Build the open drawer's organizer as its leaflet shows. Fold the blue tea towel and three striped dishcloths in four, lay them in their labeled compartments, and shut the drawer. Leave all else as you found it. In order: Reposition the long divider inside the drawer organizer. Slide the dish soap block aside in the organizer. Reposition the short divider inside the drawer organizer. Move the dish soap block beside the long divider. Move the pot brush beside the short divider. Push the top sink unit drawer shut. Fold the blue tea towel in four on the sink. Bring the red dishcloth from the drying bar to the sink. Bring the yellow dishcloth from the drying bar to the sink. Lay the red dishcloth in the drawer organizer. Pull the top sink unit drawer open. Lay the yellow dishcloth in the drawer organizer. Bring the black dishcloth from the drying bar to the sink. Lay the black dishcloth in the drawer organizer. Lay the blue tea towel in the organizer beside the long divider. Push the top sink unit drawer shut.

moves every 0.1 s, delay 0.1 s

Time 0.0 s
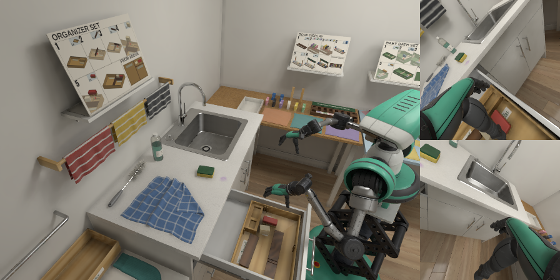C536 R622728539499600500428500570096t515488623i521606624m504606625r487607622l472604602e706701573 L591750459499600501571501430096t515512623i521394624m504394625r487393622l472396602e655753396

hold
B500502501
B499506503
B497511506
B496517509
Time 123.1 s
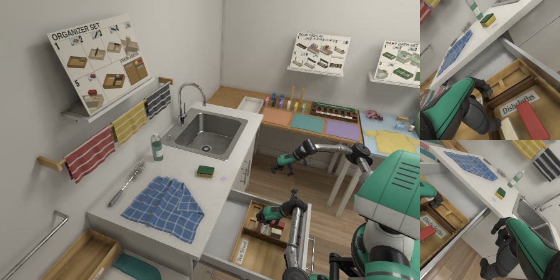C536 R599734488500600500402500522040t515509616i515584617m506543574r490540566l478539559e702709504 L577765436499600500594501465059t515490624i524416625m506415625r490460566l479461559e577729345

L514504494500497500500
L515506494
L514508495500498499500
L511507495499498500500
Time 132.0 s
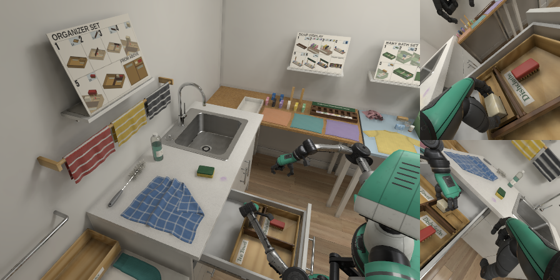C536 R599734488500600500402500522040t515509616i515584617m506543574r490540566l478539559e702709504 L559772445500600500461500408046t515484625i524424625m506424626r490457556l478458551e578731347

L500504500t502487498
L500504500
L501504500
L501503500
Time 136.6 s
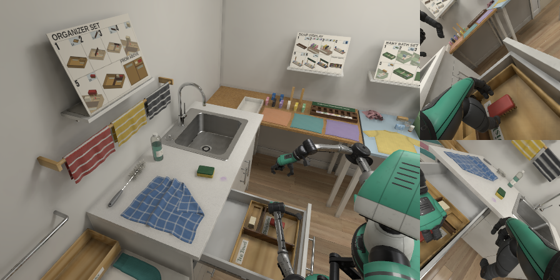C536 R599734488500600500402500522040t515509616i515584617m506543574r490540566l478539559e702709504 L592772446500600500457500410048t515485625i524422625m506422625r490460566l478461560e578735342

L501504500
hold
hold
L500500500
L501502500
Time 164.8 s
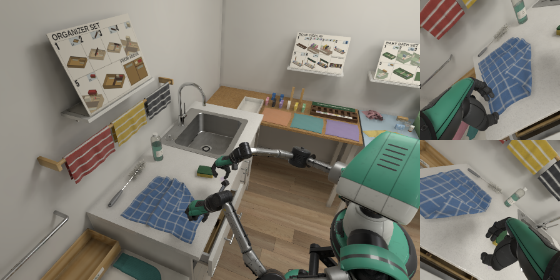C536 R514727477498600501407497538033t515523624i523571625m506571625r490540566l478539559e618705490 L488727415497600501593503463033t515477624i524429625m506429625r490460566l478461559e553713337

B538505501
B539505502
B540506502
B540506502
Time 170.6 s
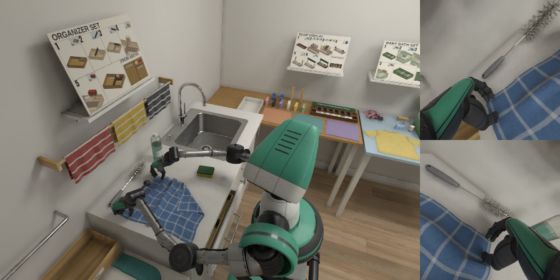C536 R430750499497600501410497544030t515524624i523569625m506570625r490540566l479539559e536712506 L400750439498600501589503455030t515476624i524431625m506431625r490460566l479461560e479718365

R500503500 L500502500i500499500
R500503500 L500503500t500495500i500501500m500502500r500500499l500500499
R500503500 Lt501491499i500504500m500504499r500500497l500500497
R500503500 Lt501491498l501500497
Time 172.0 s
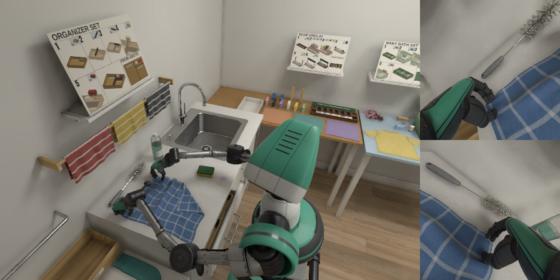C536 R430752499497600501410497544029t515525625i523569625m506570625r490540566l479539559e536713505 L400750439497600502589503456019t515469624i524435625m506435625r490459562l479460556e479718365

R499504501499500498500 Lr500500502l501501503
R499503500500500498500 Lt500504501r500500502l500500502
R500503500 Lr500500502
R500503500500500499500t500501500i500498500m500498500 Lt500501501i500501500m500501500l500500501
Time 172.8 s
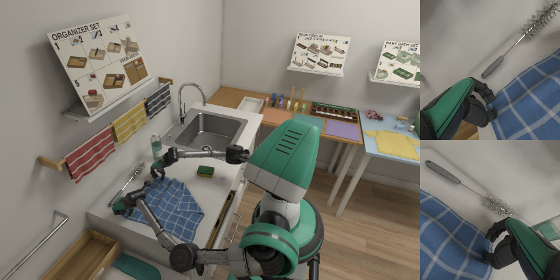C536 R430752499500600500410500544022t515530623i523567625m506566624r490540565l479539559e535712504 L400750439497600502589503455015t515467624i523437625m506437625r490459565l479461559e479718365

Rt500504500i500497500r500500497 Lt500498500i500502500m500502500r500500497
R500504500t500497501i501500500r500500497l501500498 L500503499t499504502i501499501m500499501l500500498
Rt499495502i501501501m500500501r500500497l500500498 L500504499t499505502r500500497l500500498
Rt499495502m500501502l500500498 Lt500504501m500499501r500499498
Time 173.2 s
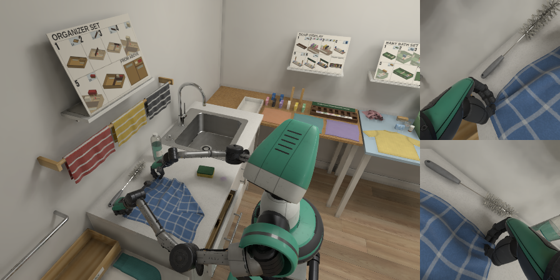C536 R429752499500600500410500544007t516539621i523561624m506561623r490540561l479539556e535712504 L400750439497600502589503455002t516459622i523443624m506442624r490460561l479461556e479718365

Rt499496501i500502501r500501499l500501499 Lt500504501l500499499
Rt500497501 Lr500499501l500499500
Rt500497501m500502501r500501501l500500501 Lt500504501i500498501m500499501r500500502l500500501
Rt500495501i501504501m500503501r500501503l501499503 Lt499506501i500497501m500498501r500500503l500500502
Rt500494501m500504501r500500504l501498503 Lt499507501i500496501m500497501r499500504
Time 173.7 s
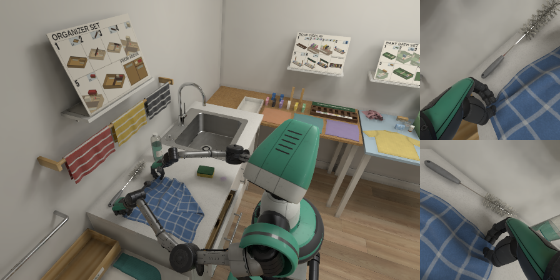C536 R430752499500600500410500544012t515534623i523561624m506561624r490541560l479540554e535712504 L400750439497600502589503455005t516462623i523442624m506441624r490459561l478460555e479718365

Rt500494501i501504501m500504501r500499505l500498503 Lt500506501i501496501m500497501l500500502
Rt500495501i500504501m501504501l500500502 Lt500505502i501496501m500497501r500500502
Rt500498501i500503501m500502501l500501502 Lt500502502i501499501m500500501r500501502l501501503
Rt500504500i500499500m500498500 Lt500498500i500501500m500501500
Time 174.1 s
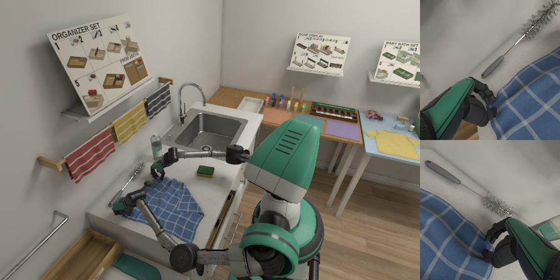C536 R430752499500600500410500544019t515530624i523564625m506564625r491540566l479539559e535712504 L400750439497600502589503455011t515465624i524439625m506439625r490459565l478460558e479718365

Rt501509498i500497499m500496499r500500498l500501499 Lt501490497i499505499m500506498r500500498l501500499
Rt501512497i500495499m500494498r500500497l500500497 Lt501488496i499507498m500507497
R500504500t501511497i499495499m500495498 Lt501489496m500506498r500500497l501500497
Rt501509497i499495499m500495498r500500497l501501498 Lt501492497i499504499m500504499r500500497l500500498
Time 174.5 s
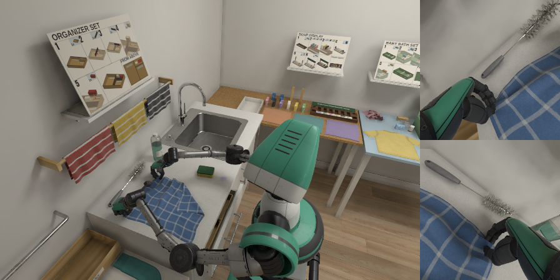C536 R429752499500600500410500544005t516540622i523560624m506559623r491540564l479539557e535712504 L400750439497600502589503455000t516458622i523444624m506445623r490459563l479460557e479718365

Rt501507498i499496499m500496499r500500497l501501498 Ll500500498
R500504499t500505498l501501498 L500504500t501491497i499504499m499504499r500500497l500500498
Rt500506498i500496499m500497499r499500497l500500498 Li499505499l501499498
Rm500497499l500500498 Lm500504498r500499497l500499498
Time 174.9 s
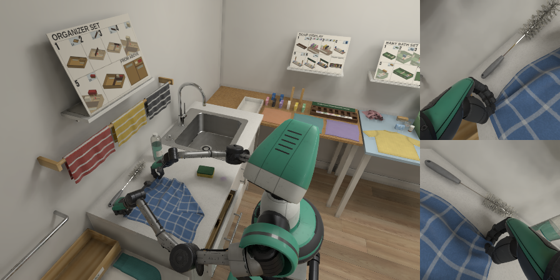C536 R430752499500600500410500544000t516544621i522557623m506556623r491540561l479540554e535712504 L400750439497600502589503455000t516457622i523445624m506446623r490460560l479460554e479718365

Rr500501497l500500498 Lt501490496i499506498m500504498l500499498
Rm499497499r500501498l500501498 Lr500499498
Rt500507497i499496499 Lr500499498l500499498
R500505500m500497499r500501499
Rm500497499l500501499 Lr500499499
R500504500t501507498r500501499 Lr499499499
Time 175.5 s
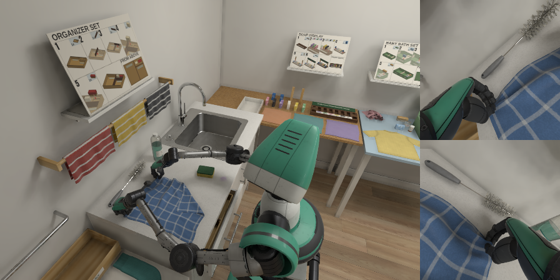C536 R430752499500600500410500544000t516544621i523557623m506555623r490541557l478541551e535712504 L400750439497600502589503455000t516458622i523445624m506447623r490458556l478458551e479718365

Rr499501499
Ri500495499m500497499r499502499
Rt501508497m500496499
hold
R500505499i499495499
Rt500509497
Rm500496498
Ri499494498
R500504499t501510496m500495498 L500504500
R500503499 L500502499
R500500499500500500500 L500499499
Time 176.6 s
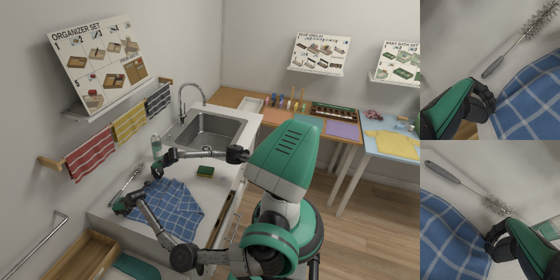C536 R430752499500600500410500545000t516543622i523556624m506554624r490543556l478542551e535712504 L400750439497600502589503455000t516457622i523445624m506447623r489457556l478458551e479718365

R500496499 L500496500
R500491499501500501500 L501491500500500501500
R501486499 L503486499
R503484499501499502500 L504483498500499501500
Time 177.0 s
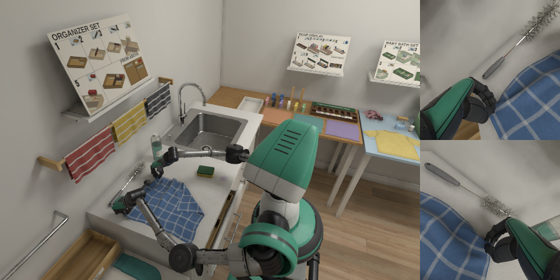C536 R429749499499600501411499545000t516543622i523556624m506554624r490543556l478542551e535711505 L401747439497600501589504455000t516457622i523445624m506447623r489457556l478458551e478718364

R503482498501499502500 L505482498501499501500
R503481499501499502500 L506482498501499502500
R503479499501499502500 L505481498501499502500
R503479499501499503500 L505480498500499502500
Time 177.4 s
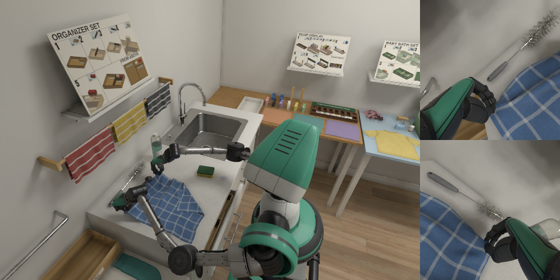C536 R431741498496600503410495543000t516543622i523556624m506554624r490543556l478542551e536709507 L403739438494600503590507457000t516457622i523445624m506447623r489457556l478458551e478717361

R503480498501499503500 L505480498501499502500
R503482499501499502500 L506483498
R503484499500499501500 L505486499501499501500
R502489499500499501500 L503490499500499501500
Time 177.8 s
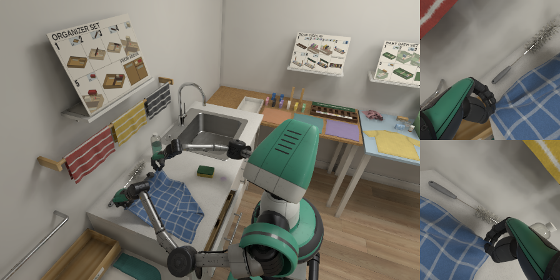C536 R431734498492600504410491542000t516543622i523556624m506554624r490543556l478542551e537707509 L404733437492600504590509458000t516457622i523445624m506447623r489457556l478458551e477716360

R501493499 L502493499
L501496500
L500498500
hold
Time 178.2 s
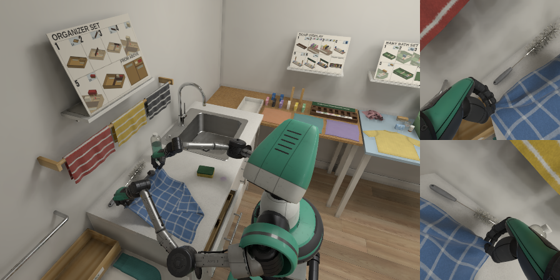C536 R432731498492600504409491541000t516543622i523556624m506554624r490543556l478542551e538706509 L405730437491600504591510459000t516457622i523445624m506447623r489457556l478458551e477715360

hold
hold
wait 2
R501496500501500501500 L501497500501500501500
R502493500 L502493499
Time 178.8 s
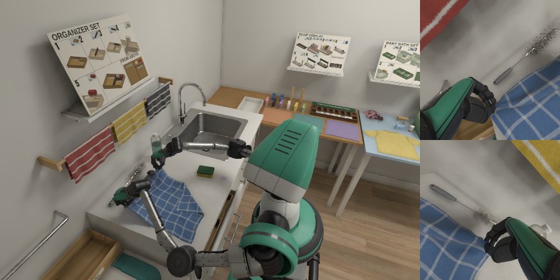C536 R432731498492600504409491541000t516543622i523556624m506554624r490543556l478542551e538706509 L405730437491600504591510459000t516457622i523445624m506447623r489457556l478458551e477715360

R504488499501500502500 L504488498501500502500
R505483498501499503500 L505483498501499503500
R506477498501499504500 L506477498501499503500
R507473497501499504500 L507472498501499504500
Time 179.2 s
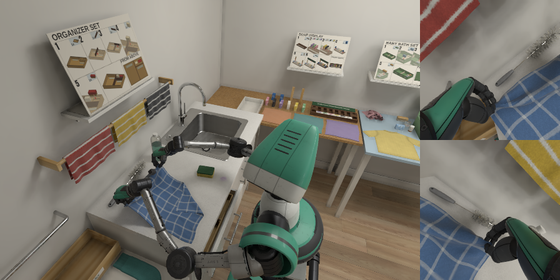C536 R433727498489599506410487541000t516543622i523556624m506554624r490543556l478542551e539704510 L406726437488599505590513459000t516457622i523445624m506447623r489457556l478458551e477715358

R508469497502499504500 L509469497502499504500e498490492
R508465497502499505500 L510466496502499505500
R508464497502499505500e504492504 L510463496502499505500
R509464497502499505500e503492503 L510464497502500505500
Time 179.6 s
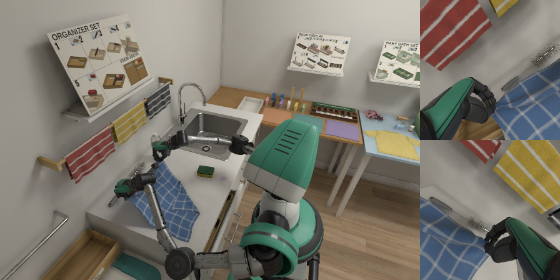C536 R435714496482598508410480539000t516543622i523556624m506554624r490543556l478542551e541701513 L409713435482598508590520461000t516457622i523445624m506447623r489457556l478458551e476711355

R509465497502499505500e503491503 L509464496502500505500
R509464497502499506500 L509464496502499505500
R509464496502499506500 L509464496502499506500
R509464496502499506500 L510463497503500506500
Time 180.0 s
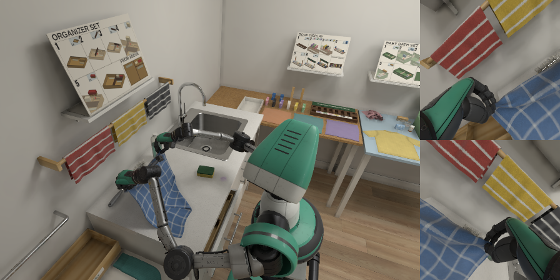C536 R439699495474596511412472537000t516543622i523556624m506554624r490543556l478542551e542697514 L413698434475596511589528463000t516457622i523445624m506447623r489457556l478458551e475706354

R509464497502500506500 L509463497503500506500
R509464497503500506500 L509464497502500506500
R508464497503500506500 L509464497502500506500
R508464496502500506500 L509464497502500506500
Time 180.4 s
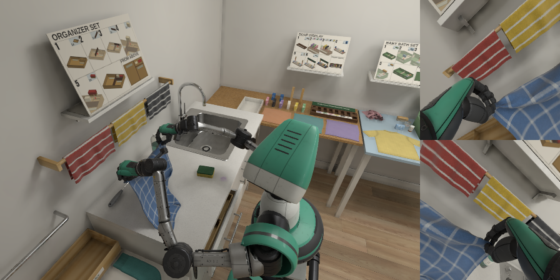C536 R442684494465593514414463536000t516543622i523556624m506554624r490543556l478542551e543692515 L416683432466593514586537464000t516457622i523445624m506447623r489457556l478458551e475701354

R509464496502500506500 L509464497503500506500
R509464496503500506500 L509464497503500507500
R509464496503500506500 L508464497502500507500e500483499
R509465496502500506500 L508464497502500506500
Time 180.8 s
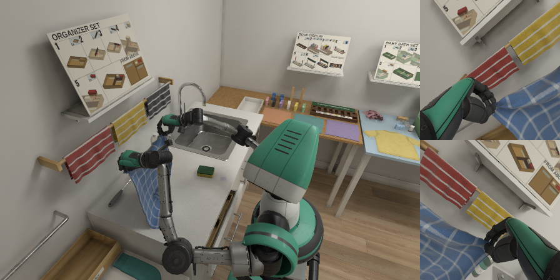C536 R445667492457588518419453534000t516543622i523556624m506554624r490543556l478542551e544684514 L420666431456588519581547466000t516457622i523445624m506447623r489457556l478458551e475694355

R508467497502500506500 L508467496502500506500
R507470498502500506500 L507470497502500505500
R506476498502500505500 L506475498502500504500
R505481498501500504500 L505480499502500504500
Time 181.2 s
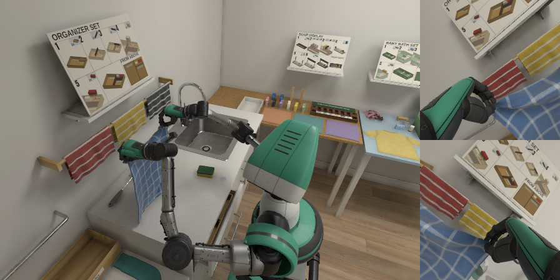C536 R448655491450584521422446532000t516543622i523556624m506554624r490543556l478542551e544681513 L422653430450584521578554467000t516457622i523445624m506447623r489457556l478458551e475689355

R503486499501500503500 L503486499
R502490499 L502491499501500502500
hold
hold
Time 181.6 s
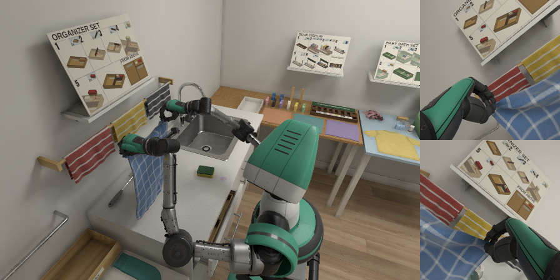C536 R449648491447582522425442531000t516543622i523556624m506554624r490543556l478542551e544678513 L424647429447582522576557469000t516457622i523445624m506447623r489457556l478458551e475687356

hold
hold
hold
hold
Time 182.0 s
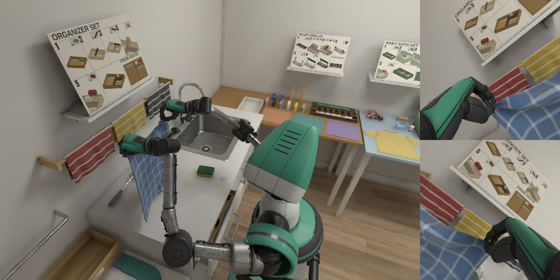C536 R449648491447582522425442531000t516543622i523556624m506554624r490543556l478542551e544678513 L424647429447582523575558469000t516457622i523445624m506447623r489457556l478458551e475687356

hold
hold
hold
hold
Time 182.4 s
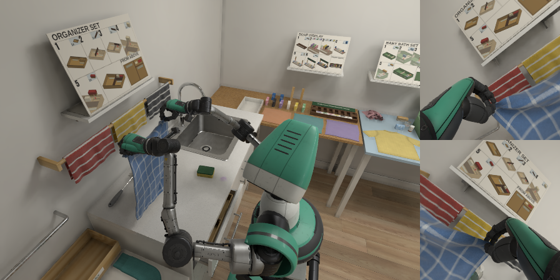C536 R449648491447582522425442531000t516543622i523556624m506554624r490543556l478542551e544678513 L424647429447582523575558469000t516457622i523445624m506447623r489457556l478458551e475687356

hold
hold
hold
hold
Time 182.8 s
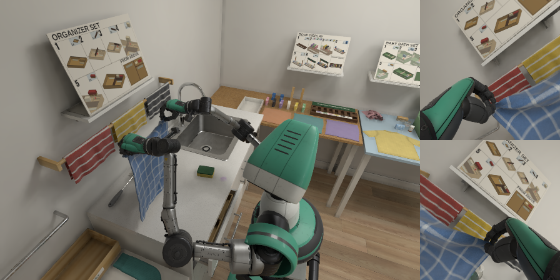C536 R449648491447582522425442531000t516543622i523556624m506554624r490543556l478542551e544678513 L424647429447582523575558469000t516457622i523445624m506447623r489457556l478458551e475687356

hold
hold
hold
hold
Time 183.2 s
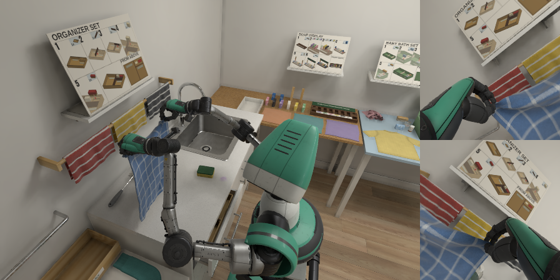C536 R449648491447582522425442531000t516543622i523556624m506554624r490543556l478542551e544678513 L424647429447582523575558469000t516457622i523445624m506447623r489457556l478458551e475687356

hold
hold
hold
hold
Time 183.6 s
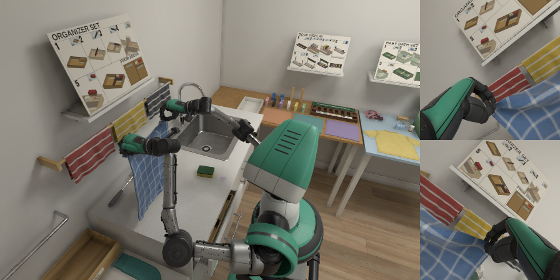C536 R449648491447582522425442531000t516543622i523556624m506554624r490543556l478542551e544678513 L424647429447582523575558469000t516457622i523445624m506447623r489457556l478458551e475687356

hold
hold
hold
hold
